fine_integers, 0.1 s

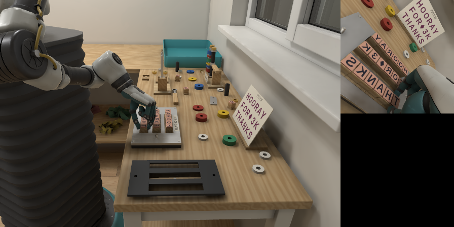R 85 -400 41, -23 -13 -96, 49 -87 0, 8, tips 15 30 124, 16 62 125, 7 45 63, -10 43 56, -22 42 51. Base. Camera -529 -810 473, 79 40 -46, 47 -88 2
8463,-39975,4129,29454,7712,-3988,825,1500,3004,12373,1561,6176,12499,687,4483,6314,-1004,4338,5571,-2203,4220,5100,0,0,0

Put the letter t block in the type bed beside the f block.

8554,-40002,4015,29464,7712,-3980,0,1731,4324,11981,1744,4924,12108,685,4491,6316,-1034,4280,5588,-2166,4224,5113,-5,-2,0
